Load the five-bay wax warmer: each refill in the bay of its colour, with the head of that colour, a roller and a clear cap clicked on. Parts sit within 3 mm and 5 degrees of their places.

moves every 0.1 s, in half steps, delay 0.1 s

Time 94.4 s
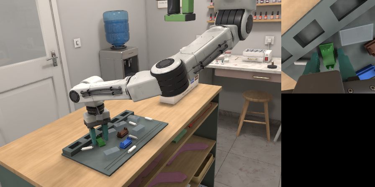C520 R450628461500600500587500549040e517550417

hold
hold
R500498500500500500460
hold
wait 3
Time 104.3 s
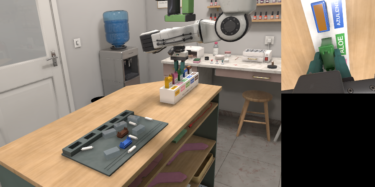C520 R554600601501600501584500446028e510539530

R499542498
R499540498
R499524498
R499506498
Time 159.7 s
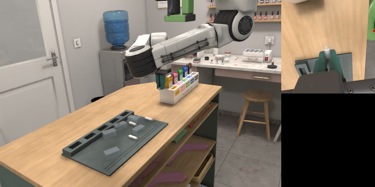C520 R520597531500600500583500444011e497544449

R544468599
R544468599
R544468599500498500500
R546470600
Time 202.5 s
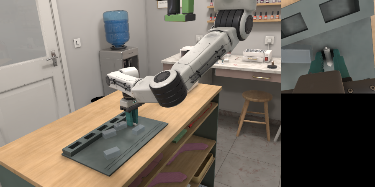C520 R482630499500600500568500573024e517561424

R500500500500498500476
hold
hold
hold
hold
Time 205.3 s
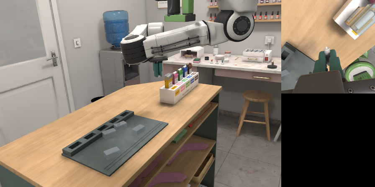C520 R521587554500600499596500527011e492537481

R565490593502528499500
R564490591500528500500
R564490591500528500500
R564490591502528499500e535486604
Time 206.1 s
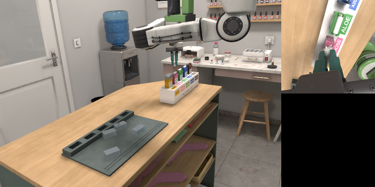C520 R548584594500600499599499486011e506532527

R565492593502528499500
R563494594502528499500e571486580
R562498592503528501500e580482581
R564504591503528501500e586486576
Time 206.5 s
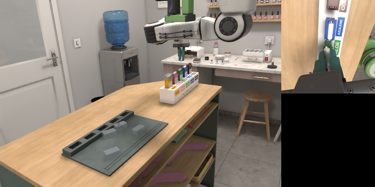C520 R560582611500600499595499469011e518530541

R560520586502526499500e590500569
R553532578502524499500
R534540551503520501500
R515538524501514502500
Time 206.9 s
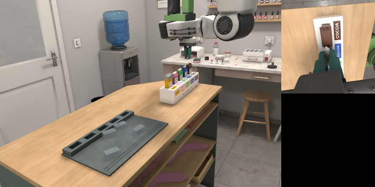C520 R573586629500600499587499451011e536529556

R501524508
hold
hold
hold
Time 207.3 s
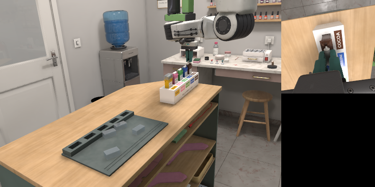C520 R575591633500600500584500445011e541531558

R498506501
R498512501
R498514501
R500512500
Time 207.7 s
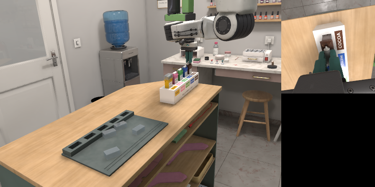C520 R575593633500600500584500446011e541532558

R500514500
R500518500
R499526498
R501532497
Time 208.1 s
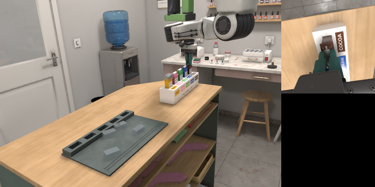C520 R575596633500600500584500446011e542534558

R499532498
R499530498
R499520498
R499506498
R499494498
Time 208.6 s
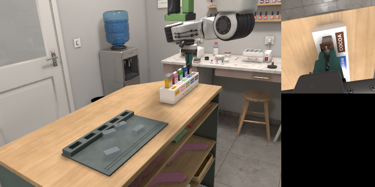C520 R575596633500600500584500446011e542534558

R499484498
hold
R500490500
hold
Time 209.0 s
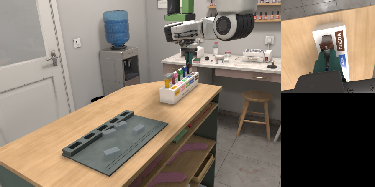C520 R575594633500600500584500446011e541534558

hold
hold
R500508500
R500514500500502500512
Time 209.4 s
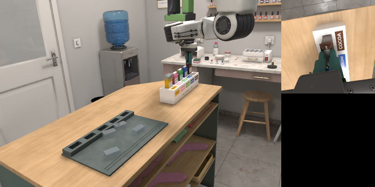C520 R575594633500600500584500446011e541534558

R502512499
hold
hold
hold
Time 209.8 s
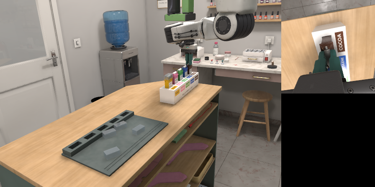C520 R575596633500600500583500445016e542535558

hold
hold
hold
R499484498
R496464495
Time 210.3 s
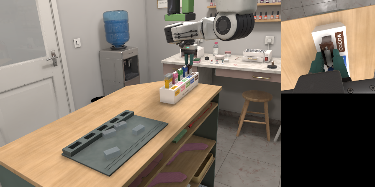C520 R575596633500600500583500445023e542535558

R489438483
R480422465
R467428442500502500500e432470461
R456448423500504500518e418482446
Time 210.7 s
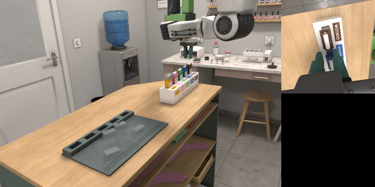C520 R572582628500600500583500445023e536530555

R447470411500506500500e413494434
R445486405499506498500e417502429
R446498403497506499500e424512424
R446508403497506499500e432516421
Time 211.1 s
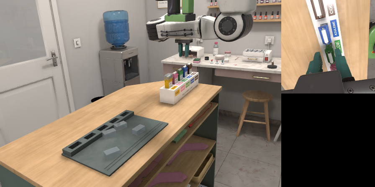C520 R561577609500600501581500441034e518528542

R447514405498506501500e437518417
R445518405500506500500e441516411
R445522405499508498500
R445524405497508499500
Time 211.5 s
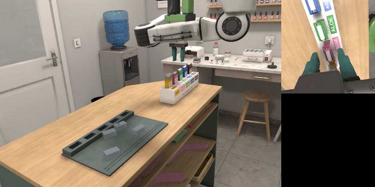C520 R550580589500600501578501438041e504531524

R448524406498506501500
R448524406498506501500e466518398
R445524405498506501500e470514392
R446522407500506500500e477512387
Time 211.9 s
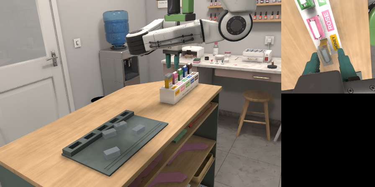C520 R538585569500600500575500434041e495536503

R448522406500506500500e484514384
R448522406499506498500e494514382
R448524406497506499500e501510382
R446522409498506501500
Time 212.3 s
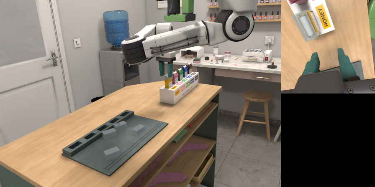C520 R526590547500600500572500430041e492539471

R446522407498508501500
R446522407500508500500
R448524406500506500500
R448522408500506500500e538496390
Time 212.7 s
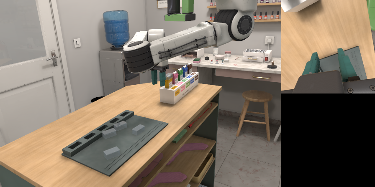C520 R514595527500600500568500427041e497541446

R448522408498506501500e542492395
R446522407498506501500e547490403
R446522407500506500500
R446522407500506500500
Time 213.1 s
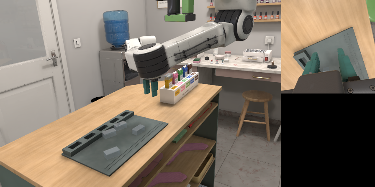C520 R504600510500600500565500424041e505540430

R448524406500506500500
R446524407498506501500
R448522408500506500500
R448522408500506500500
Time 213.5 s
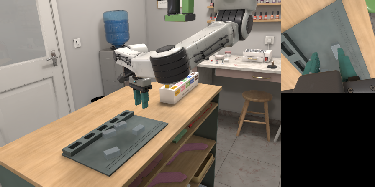C520 R493605490500600500561500421041e517539413

R448522406501506502500e546490457
R446522407499508503500
R446522407498508501500
R446524407500506500500
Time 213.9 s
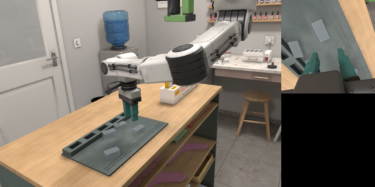C520 R482610470500600500557500418041e527538403

R448524408500506500500
R448524408500506500500
R450526412500506500500e511502494
R452528418501506502500
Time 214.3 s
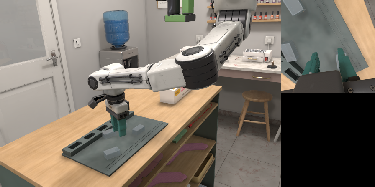C520 R470615450501600500554500416041e533540400

R464526439499504503500
R480522465498502501500
R492514486
hold
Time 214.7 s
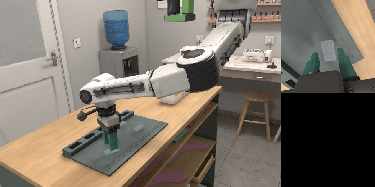C520 R464620439501600500551500414041e533541399

hold
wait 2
R501506502500502500500
R503516503
R503528503
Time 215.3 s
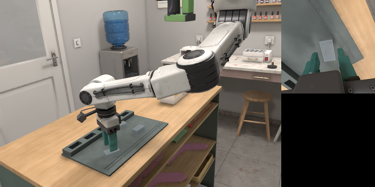C520 R464621439500600500551500414041e533542400

R502532499
R500528500
R500520500
hold
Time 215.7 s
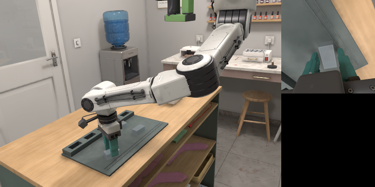C520 R464627439500600500551500414041e533545401

hold
R500500500
R500500500500500500460
hold
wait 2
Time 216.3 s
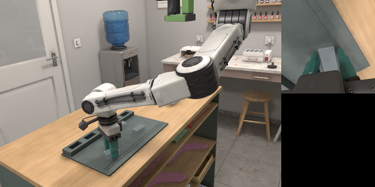C520 R464629439500600500550500414041e533546401

hold
hold
hold
hold
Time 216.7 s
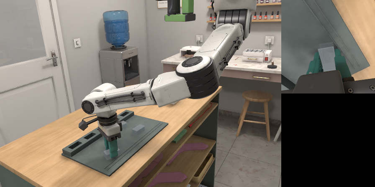C520 R464629439500600500551500414028e533546401

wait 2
R503484503
R505468509
R518452532500498500500e501472491
R533446558500494500500e497468493
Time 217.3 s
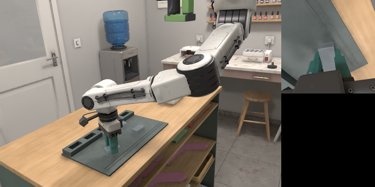C520 R466623442500600500551500414028e534543400

R542450578500492500500e491476499
R546460587500492500500e485484506
R549468591502492499500
R552470592502492499500
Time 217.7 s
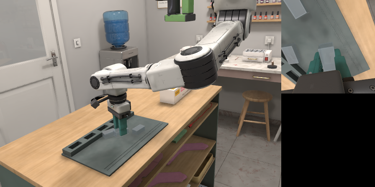C520 R474615457500600500555500417028e532539400

R552472592499492498500
R550474592499492498500
R550474592500492500500e458500535
R552472594502492499500e453496541
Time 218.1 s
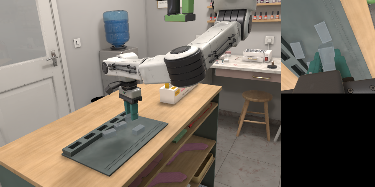C520 R486608479500600500561500421028e524539406

R552474594502492499500
R550474592500492500500
R550474592500492500500
R552472592500492500500
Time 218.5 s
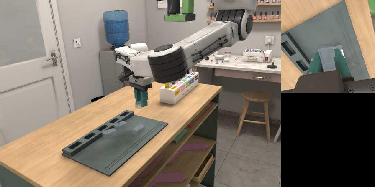C520 R495603497500600500565500424028e515539415

R552474592500492500500
R550474592500492500500
R550474592501490497500e450498594
R552472592502490499500
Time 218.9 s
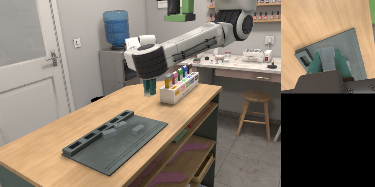C520 R506598516500600500569500428028e504541431

R551474590500492500500
R552474592500492500500
R550474592500492500500
R550474592500492500500e478492613
